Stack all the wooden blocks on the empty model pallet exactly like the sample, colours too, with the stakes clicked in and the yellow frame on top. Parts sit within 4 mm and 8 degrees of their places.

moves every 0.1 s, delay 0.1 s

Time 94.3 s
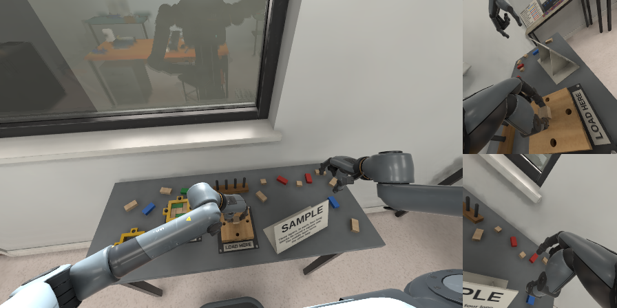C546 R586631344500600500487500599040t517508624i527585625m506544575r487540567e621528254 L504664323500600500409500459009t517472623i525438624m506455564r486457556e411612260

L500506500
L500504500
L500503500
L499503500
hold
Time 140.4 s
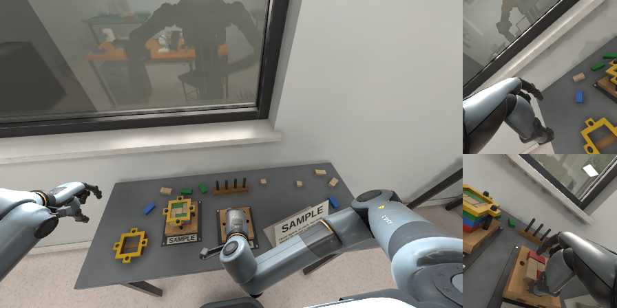C546 R499663317496596526508474596036t517510624i527582625m506544575r487540566e585597296 L388631317501600500513500401040t517493624i527415625m506457575r487459566e385588204

R512479509498502500500e513484505
R525482517497502500500e525477501
R538488523497502499500e534471495
R546491528497503499500e537465492
R549494530497503500500e536463488
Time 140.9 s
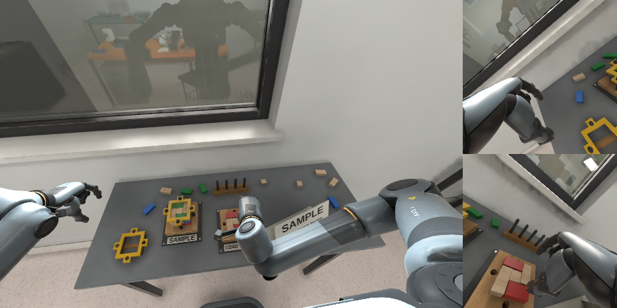C546 R512654326498598522511479597037t517510624i527583625m506544575r487540566e595586296 L388631317501600500513500401040t517493624i527415625m506457575r487459566e385588204

R550496531497503500500e533464485
R550497531497502500500e528465483
R549499531497502500500e523468483
R550500532497503500500e518471485
R551501532497503500500
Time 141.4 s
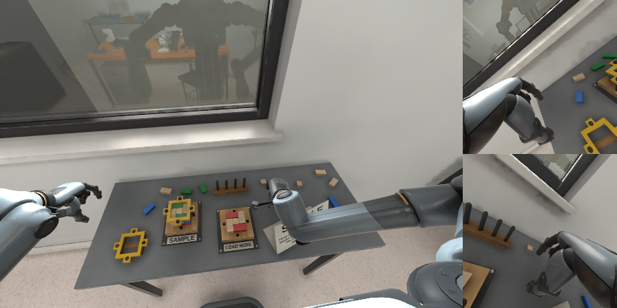C546 R539653343499599516515485598037t517510624i527583625m506544575r487540566e612567288 L388631317501600500513500401040t517493624i527415625m506457575r487459566e385588204

R550501531498502500500
R551502531498502500500
R550503531498503500500
R550504531497503500500e502488498
R550505531497502500500
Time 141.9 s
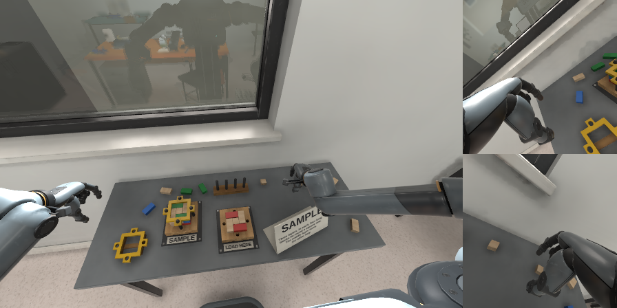C546 R567655360500599511520490597037t517510624i527583625m506544575r487540566e618557281 L388631317500600500513500401040t517493624i527415625m506457575r487459566e384588204

R550506532498502500500
R550508531498503500500
R549509530497503500500
R548510529497502500500
R543511526498502500500e490509516
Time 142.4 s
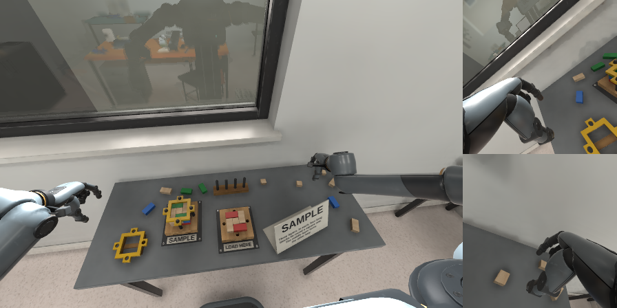C546 R594659377500600505524496597037t517510624i527583625m506544575r487540566e616556283 L388631317500600500513500401040t517493624i527415625m506457575r487459566e384588204

R536512523498503499500e488509516
R528514518498502499500e487511516
R520515512499502499500e488512514
R511511507e492509508
R504508503499501500500e495507504
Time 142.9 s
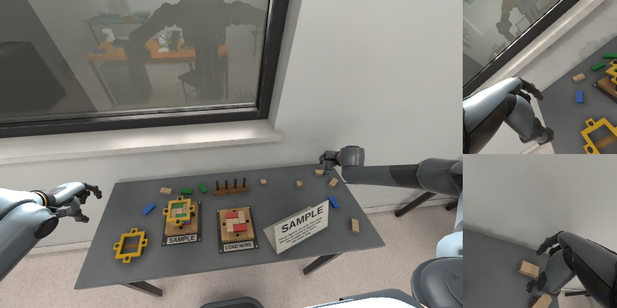C546 R610667387500600501528499596037t517510624i527583625m506544575r487540566e610562292 L388631317500600500513500401040t517493624i527415625m506457575r487459566e384588204

Re498504502
R500502500
hold
hold
hold
R500505500t500506500i500495500
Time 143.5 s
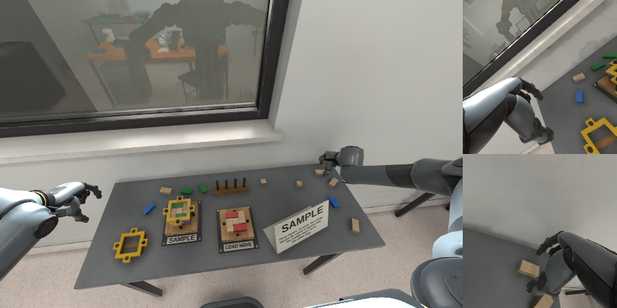C546 R611668388500600500528500596037t517510624i527583625m506544575r487540566e609564293 L388631317500600500513500401040t517493624i527415625m506457575r487459566e384588204

R499509501t500511500i499489500
R499512501500501500500t500512500i499488500
R499513501t500510500i499488500
R500511501500501499500t500509500i499487500
R500507501t500509500i500494500
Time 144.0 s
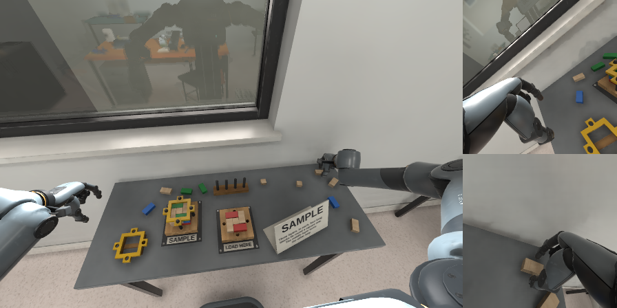C546 R610673388500600500529500596018t517522624i526570625m506544575r487540566e607568294 L388631317500600500513500401040t517493624i527415625m506457575r487459566e384588204

R500503500t500506500i500494500
Rt500502499i499495498
Rt501505498i499489496m500500497r500500498
Rt502510497i499486495r500500497
Rt502512496i499489496m500500497
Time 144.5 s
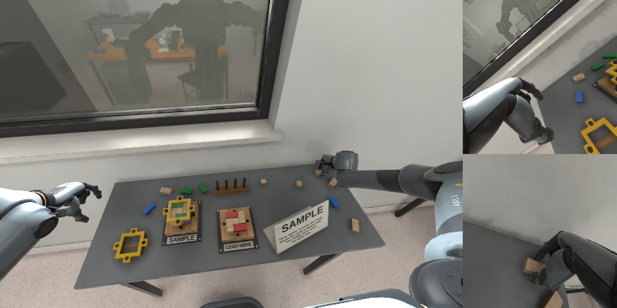C546 R610675388500600500530500596010t516526624i525563625m506544575r487540566e606570294 L388631317500600500513500401040t517493624i527415625m506457575r487459566e384588204

Rt502514496i499489496m500500497r500500497
R500500500t502513497m500500497r500500497
Ri499488496m500500497
R500499500m500500497r500500497
R500495500
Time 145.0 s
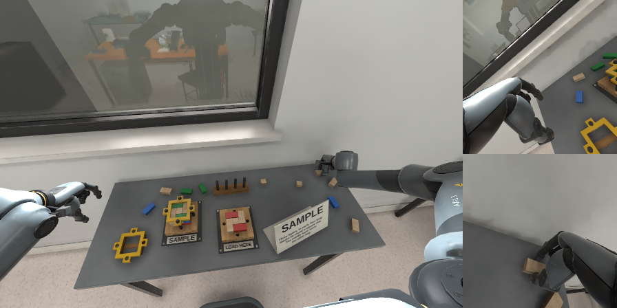C546 R610675388500600500530500596009t516527623i525561624m506544569r487540561e606570294 L388631317500600500513500401040t517493624i527415625m506457575r487459566e384588204

R499489499m500500497r500501497
R496480497
R490473494500499501500
R477472487t503512497m500501498r500501499e513473490
R463475479500498500500e513474487
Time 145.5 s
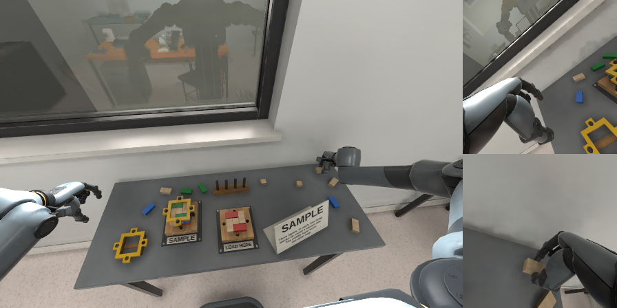C546 R608667387500600500529500596009t516527623i525561625m506544565r487541558e609563292 L388631317500600500513500401040t517493624i527415625m506457575r487459566e384588204

R454480475500497500500e511480487
R451484473e508485489
R449487472499498500500e505490493
R448490472499497500500e502493498
R448492472
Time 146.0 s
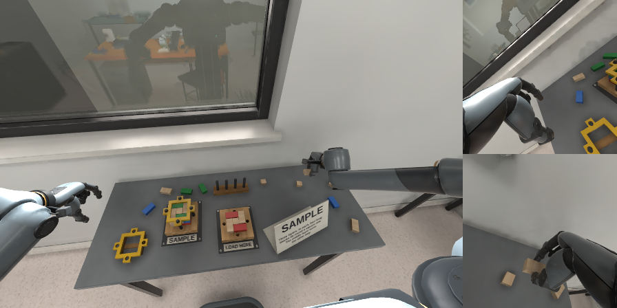C546 R585656374501600501525499597010t516527623i525561625m506545564r487542557e615553286 L388631317500600500513500401040t517493624i527415625m506457575r487459566e384588204

R448493471499498501500
R448494471499498500500
R448495472500498500500
R448497472500498500500e490508514
R448498472499497500500
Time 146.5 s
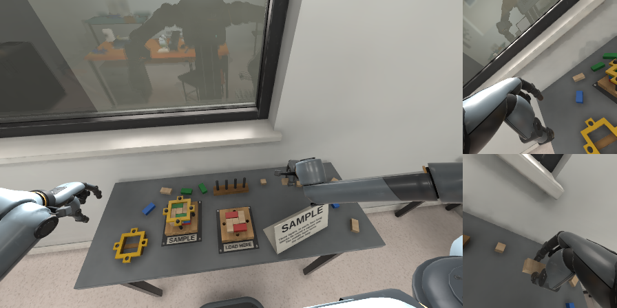C546 R556652358500600501522499598010t516527623i525561625m506545564r487542557e614555288 L388631317500600500513500401040t517493624i527415625m506457575r487459566e384588204

R449498472499497500500
R449500471
R449501471500498500500e475521522
R449502472500497500500t504513497r500501499e472520523
R454504476e471521520
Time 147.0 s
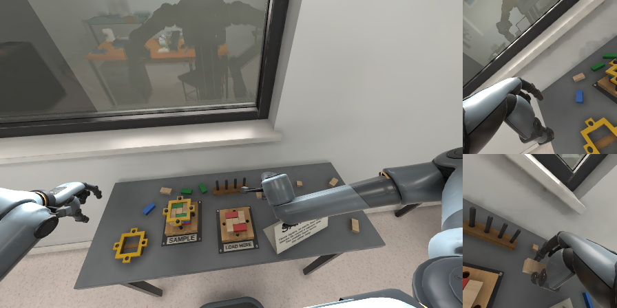C546 R528651342500600501518499598010t516527623i525561625m506545564r487542557e604564298 L388631317500600500513500401040t517493624i527415625m506457575r487459566e384588204

R460506479499498500500e474521515
R469508483e477518511
R478509487500498500500e481514508
R486508492
R494506497
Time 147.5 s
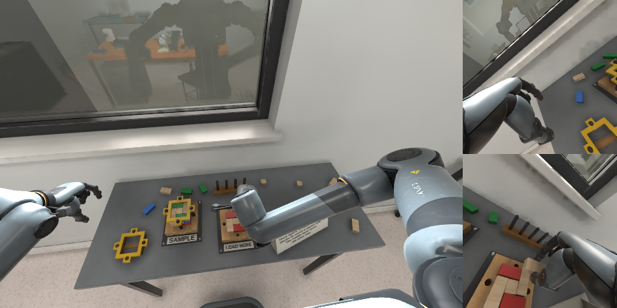C546 R509654331500600500514500599010t517527623i525561625m506545564r486543556e591574306 L388631317500600500513500401040t517493624i527415625m506457575r487459566e385588204

R498504498
hold
hold
R500500500
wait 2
R500504501500499500500
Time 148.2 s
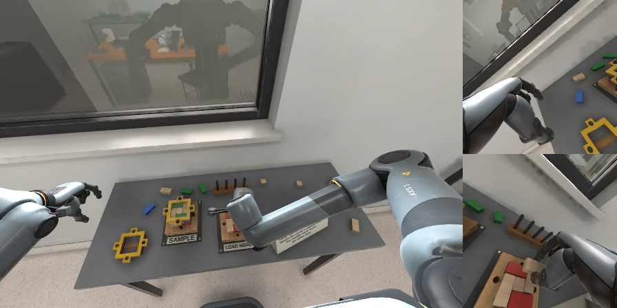C546 R506656330500600500513500599010t517527623i525561625m506545564r486543556e589575306 L388631317500600500513500401040t517493624i527415625m506457575r487459566e384588204

R501507501
R501509501500499501500
R501510500
R500509498500500500500
R500506498
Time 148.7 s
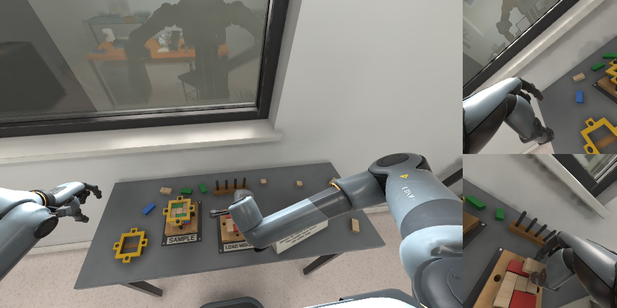C546 R507661330500600500512500599010t517527623i525561625m506545564r486543556e589577306 L388631317500600500513500401040t517493624i527415625m506457575r487459566e384588204

R500504499
R500503499
hold
R501501500
hold
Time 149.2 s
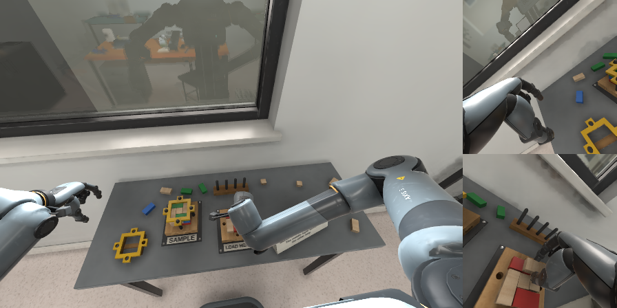C546 R506662330500600500512500599010t517527623i525561625m506545564r486543556e588579305 L388631317500600500513500401040t517493624i527415625m506457575r487459566e384588204

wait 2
R500501500t501506499i499494498
Rt500499500i500499500
Ri500501500
Rt500499500i500502500
Rt500498500i500502500
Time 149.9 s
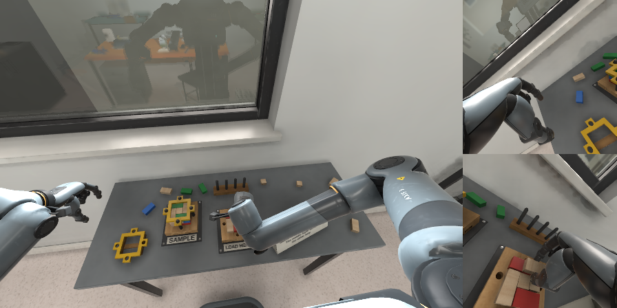C546 R507663330500600500512500599012t516525623i525563625m506545564r486543556e588579305 L388631317500600500513500401040t517493624i527415625m506457575r487459566e384588204

Rt500497500i500503500
R500499500t501492500i501510500m500499504r500498504
R500496500t500487500i501515500m500499507r500497506
R500490500t500487500i501515500m500499507r500498507
R501485500t500492500m500500506r500499506e503489503
R508481505500501498500m500500504r500500504
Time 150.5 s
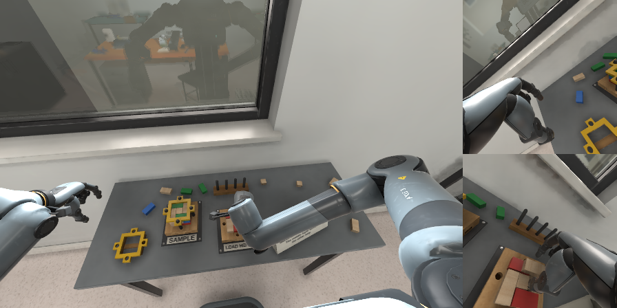C546 R507661330500600500512500599031t517513623i526578625m506544570r487540562e589578305 L388631317500600500513500401040t517493624i527415625m506457575r487459566e384588204

R518480511500503497500m500500503r500500503
R531485518500504496500
R542491524500505495500
R548495527500505495500e522478489
R550498529500505495500e522477488
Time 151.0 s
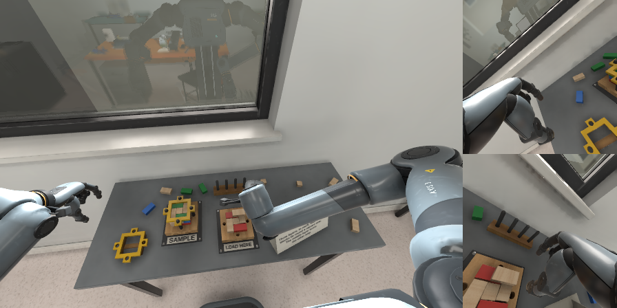C546 R520653337506600500518499598037t517510623i527582625m506543574r487540566e597569303 L388631317501600500513500401040t517493624i527415625m506457575r487459566e385588204

R550501529500504495500e519482487
R551504530501504495500e516488487
R550506529501505495500e513490489
R550508528500505496500e509492492
R549511528500504496500
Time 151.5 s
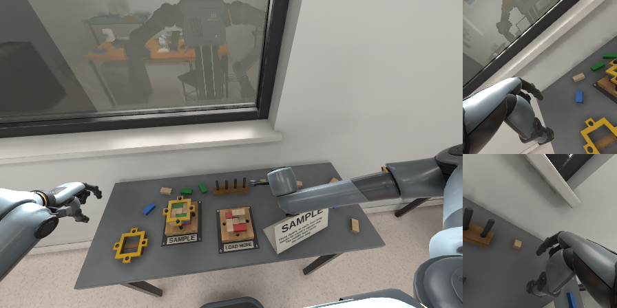C546 R547654353515599500526496596037t517510623i527582625m506543574r487540566e606560297 L388631317501600500513500401040t517493624i527415625m506457575r487459566e385588204

R548513528500504495500
R543516525500504495500
R535518520500504496500
R526519514500503497500e494508505
R518518510500503497500
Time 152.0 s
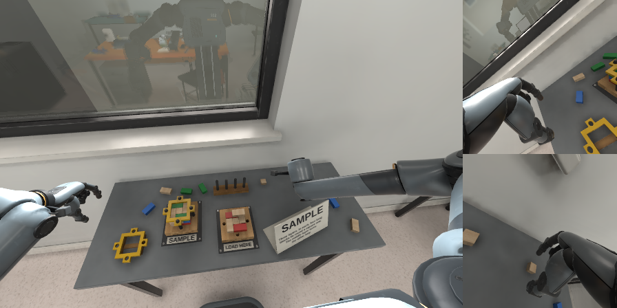C546 R570661366522597497532495594037t517510623i527582625m506543574r487540566e607561295 L388631317500600500513500401040t517493624i527415625m506457575r487459566e384588204

R509513506
R503509502501501499500
R500505500
hold
hold
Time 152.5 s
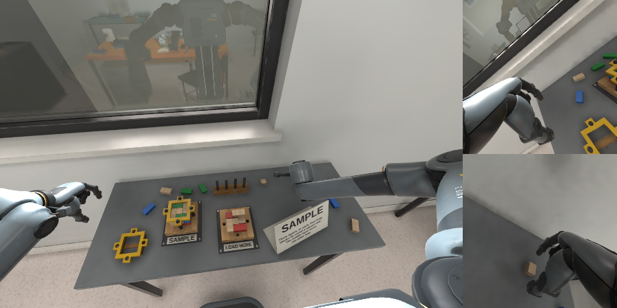C546 R577669370525597497536494593037t517510623i527582625m506543574r487540566e605565297 L388631317500600500513500401040t517493624i527415625m506457575r487459566e384588204

hold
hold
R503504500t500506500i499494500
R505509501t500512500i499489500
R505511501500499500500t500512500i499488500
R505511502t500510500i499488500
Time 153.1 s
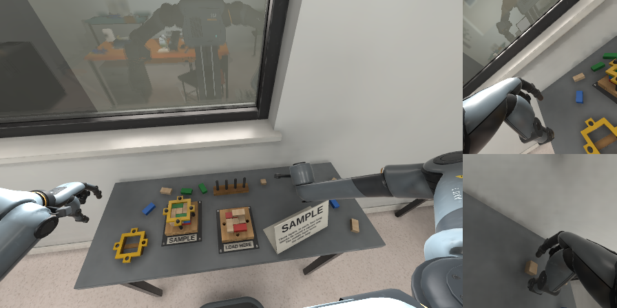C546 R578671371526597497536493593025t517517624i526574625m506543574r487540566e604566297 L388631317500600500513500401040t517493624i527415625m506457575r487459566e384588204

R504510501t500508500i499488500
R502506500t500509500i500495500
R500502500t500508500i500495500
R500501500t501501499i500495498
Rt501504498i499489496m500500497r500500498
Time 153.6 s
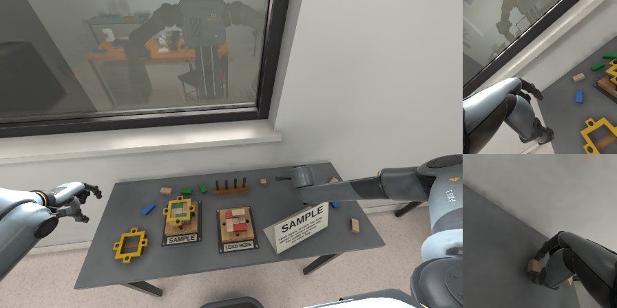C546 R579674371526597497535493593010t516528624i525564626m506543574r487540566e604569297 L388631317500600500513500401040t517493624i527415625m506457575r487459566e384588204

Rt502509497i499485495r500500497
Rt501512497i499489496m500500497
Rt502513497i499489497m500500497r500500497
Rm500500497r500500497
Rm500500497
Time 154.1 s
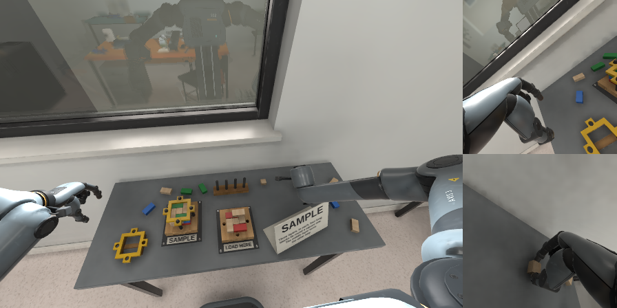C546 R579675371526597497535493593009t516526623i525561624m506544570r487540563e604569297 L388631317500600500513500401040t517493624i527415625m506457575r487459566e384588204

R500499500m500500497r500500497
R500495500
R500489500500499500500i499488496m500500497r500501497
R497480498500495500500
R492473495500489500500e512478493
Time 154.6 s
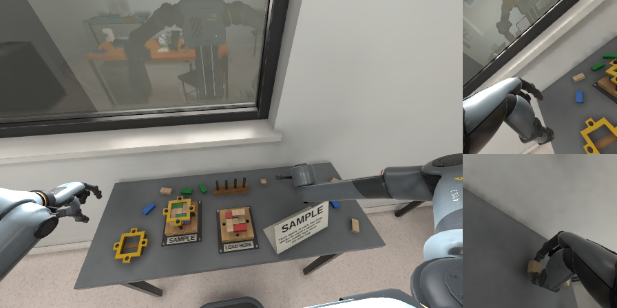C546 R579671371526597498534493594009t516527623i525561625m506544566r487541558e605567296 L388631317500600500513500401040t517493624i527415625m506457575r487459566e384588204

R481471488500482500500t503512497m500501498r500501499
R471475480499476500500
R464479475499474500500
R460483473500473500500
R458487472500473501500e505489494
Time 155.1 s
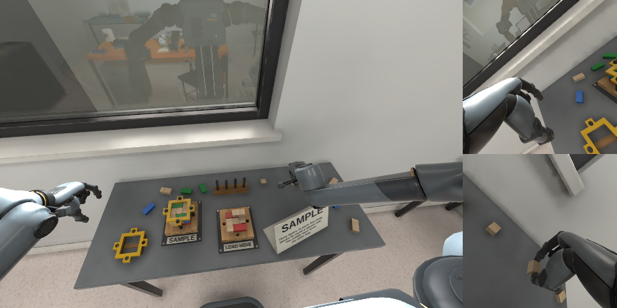C546 R565657362525596508495493600010t516527623i525561625m506545563r487542557e612557291 L388631317500600500513500401040t517493624i527415625m506457575r487459566e384588204

R456489471499474501500e504491495
R456491471499474500500e501496499
R456493471499474500500
R456494471499475501500
R456496471499475501500
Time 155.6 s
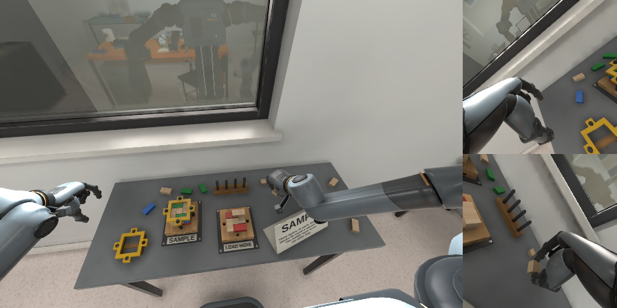C546 R541652346519596519448494585010t516527623i525561625m506545563r487542557e613553288 L388631317500600500513500401040t517493624i527415625m506457575r487459566e384588204

R456497471500474501500
R456498471500473501500e492502511
R457501472499473500500e488501516
R459502474499474500500e486503517
R464505476499475501500e486506515
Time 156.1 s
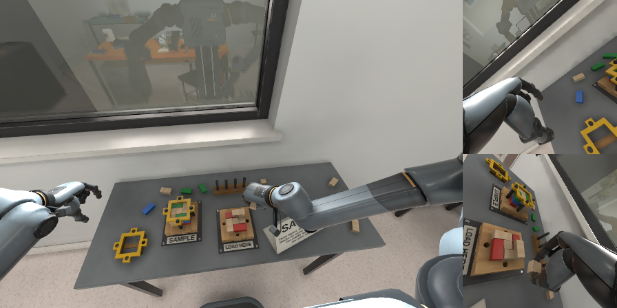C546 R517651331508597525413494550010t516527623i525561625m506545563r487542557e609555294 L388631317500600500513500401040t517493624i527415625m506457575r487459566e384588204

R470507480500477501500e486506514
R479508486500481501500
R486508491499485501500
R493507495499491500500t504512497r500501499
R497505498500495500500
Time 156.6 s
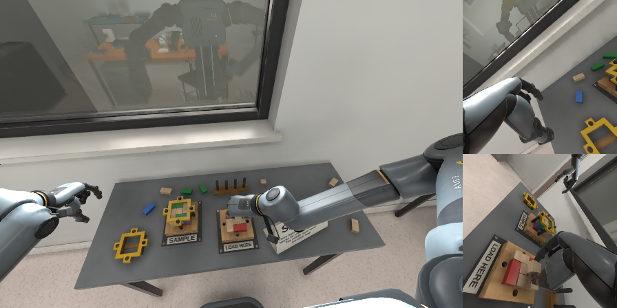C546 R504656322498597526401494516010t516527623i525561625m506545563r487542557e602559301 L388632317500600500513500401040t517493624i527415625m506457575r487459566e384588204

R499503499500497500500
R500502500
hold
hold
hold
R499503501
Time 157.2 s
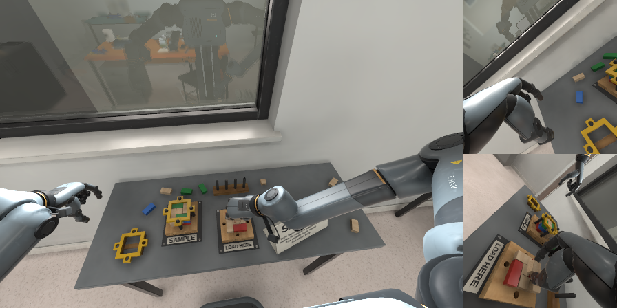C546 R503657322497597526401494512010t517527623i525561625m506545563r486543556e601559301 L388631317500600500513500401040t517493624i527415625m506457575r487459566e384588204

R498506502500499500500
R499508502
R500510501
R500509501
R500506502
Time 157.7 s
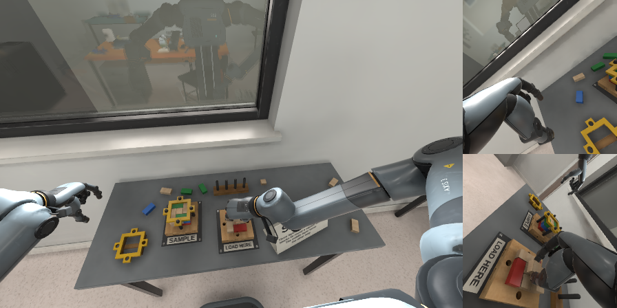C546 R503661322497597525401494511010t517527623i525561625m506545563r486543556e601562301 L388631317500600500513500401040t517493624i527415625m506457575r487459566e385588204

R500504501
R500503501
R500502501
hold
hold
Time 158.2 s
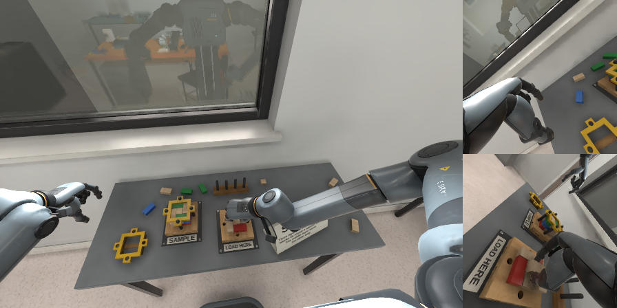C546 R503663323497597526401494511010t517527623i525561625m506545563r486543556e600565301 L388631317500600500513500401040t517493624i527415625m506457575r487459566e385588204

R500500500
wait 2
R500501500t501506499i499494498
Rt500499500i500499500
R500501500i500501500
Rt500499500i500502500
Rt500499500i500502500
Rt500498500i500503500
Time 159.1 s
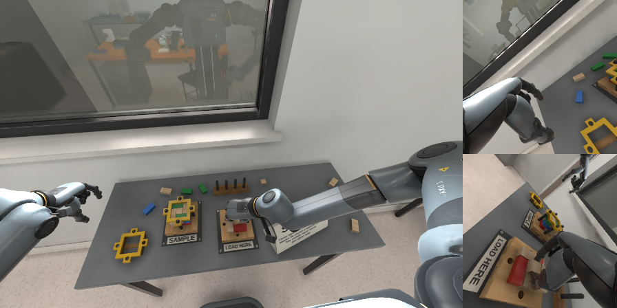C546 R503663324497597526401494511013t517525623i525563625m506545563r486543556e600565301 L388631317500600500513500401040t517493624i527415625m506457575r487459566e384588204

R500498499t500492500i501510500m500499504r500498504
R500496499t500487500i501515500m500500506r500497506
R500490500t501483500i502518500m500500506r500498507
R501483501500501500500t501482500i502518500m500500506r500499506
R508476502500507500500t500483500i502517500m500500505r500500504
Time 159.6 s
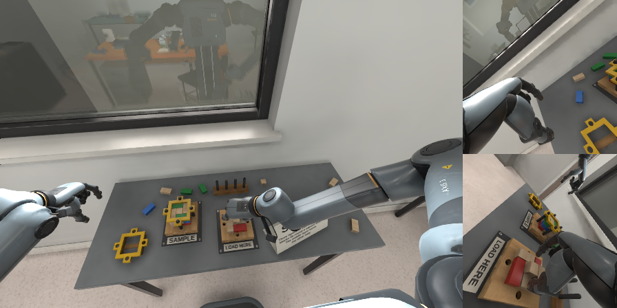C546 R503660323497597526401494511037t517510623i527581625m506544569r487540563e600563302 L388631317500600500513500401040t517493624i527415625m506457575r487459566e384588204

R518471504500513500500t500490500m500500504r500500503
R533470507499518500500t500496500e524473479
R545473509499519500500e527471469
R552477511499520500500m500500501e528473462
R554482512499520500500
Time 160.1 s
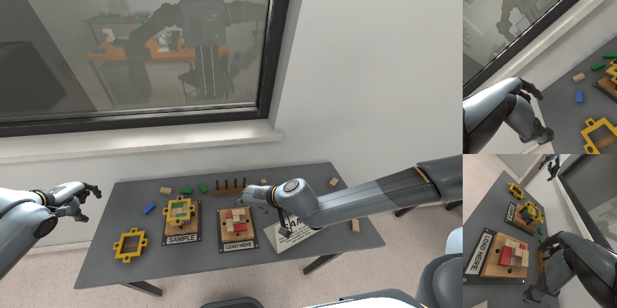C546 R517646326503597525407494535056t517497624i528595625m506544574r487540567e611549292 L388631317501600500513500401040t517493624i527415625m506457575r487459566e384588204

R555486512499519500500
R556488512499518499500
R556491511499518499500
R557494512500519500500
R558497513500519500500
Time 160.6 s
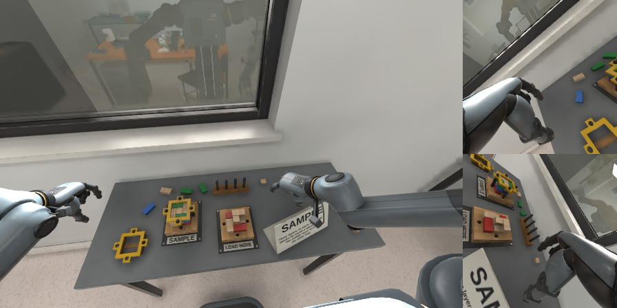C546 R550638333512597520428495569056t517497624i528595625m506544575r487540567e621539270 L388631317501600500513500401040t517493624i527415625m506457575r487459566e384588204

R558500513499518500500
R558503513499518500500
R558507512499519499500
R556513512499519499500
R555518512500519500500
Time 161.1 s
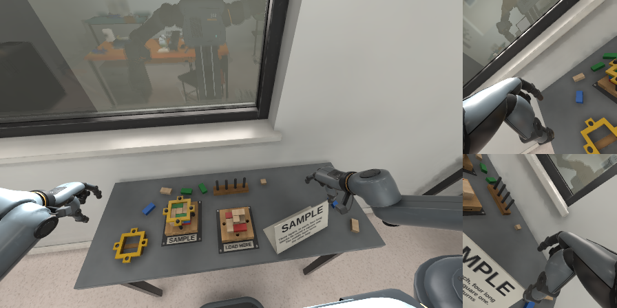C546 R582640340517598513456496590056t517497624i528595625m506544575r487540567e623534258 L388631317501600500513500401040t517493624i527415625m506457575r487459566e384588204

R551525511500519500500
R546533509499518500500
R536538507500515500500e498517524
R525539505500512500500
R514534504500509499500
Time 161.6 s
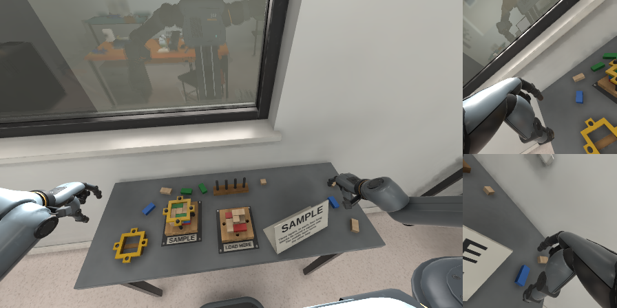C546 R605655345519598507485496599056t517497624i528595625m506544575r487540567e623540265 L388631317500600500513500401040t517493624i527415625m506457575r487459566e384588204

R507529501500506499500
R503518500500504500500
R501511500500502500500
R501505500
R500502500
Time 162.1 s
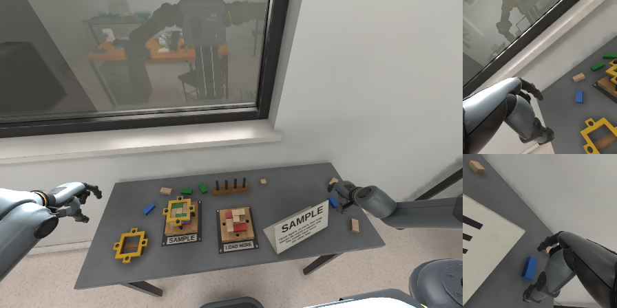C546 R609669346520598504495496600056t517497624i528595625m506544575r487540567e621548273 L388631317500600500513500401040t517493624i527415625m506457575r487459566e384588204

hold
hold
hold
R501504502t500506500i500496500
R502509503t500511500i499490500
R502512503t500512500i499489500
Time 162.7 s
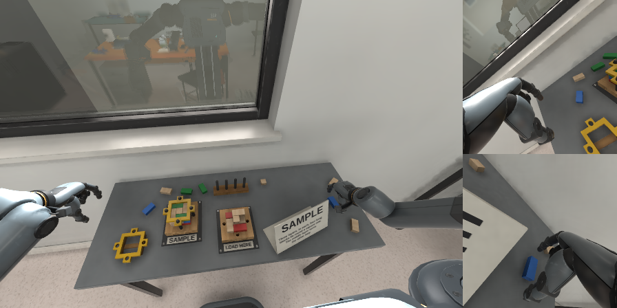C546 R609670347520598505495496600052t517500624i528593625m506544575r487540567e621549273 L388631317500600500513500401040t517493624i527415625m506457575r487459566e384588204

R502512503t500511500i499490500
R502509503t500511500i499490500
R501506502t500510500i499489500
Rt500501500i500498500
Rt500505499i500495499m500500498r500500498
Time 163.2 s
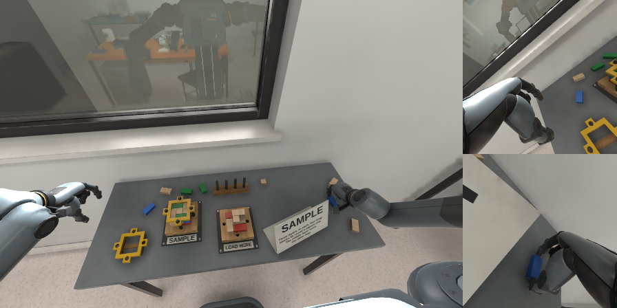C546 R610675348520598505495496600029t517515624i526577625m506544575r487540567e620554276 L388631317500600500513500401040t517493624i527415625m506457575r487459566e384588204

Rt501510499i499490498m500500497r500500497
Rt501512499i499489498
Rt501514498i499486497m500500497r500500497
Rm500500497r500500497
Rt502514498m500500497r500500497
Rm500500497r500500497
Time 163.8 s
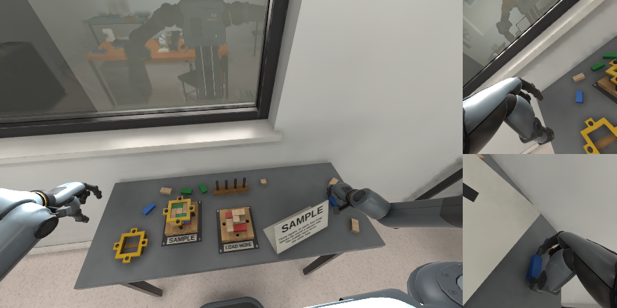C546 R610675348520598505495496600027t516517623i526576625m506544570r487540562e620554276 L388631317500600500513500401040t517493624i527415625m506457575r487459566e384588204

R500499500
R500495500t503514498m500500497r500501497
R499488500
R499477500500501500500m500500497
R497466500m500500497r500501499
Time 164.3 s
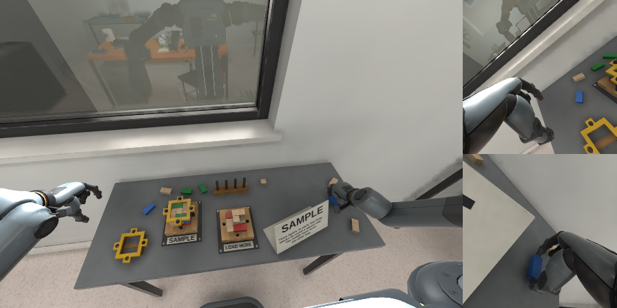C546 R610672348520598505495496600027t516517624i526576625m506544566r487541558e621552275 L388631317500600500513500401040t517493624i527415625m506457575r487459566e384588204

R491455502
R483448503
R473449504500501500500
R463455504
R453463504500501500500
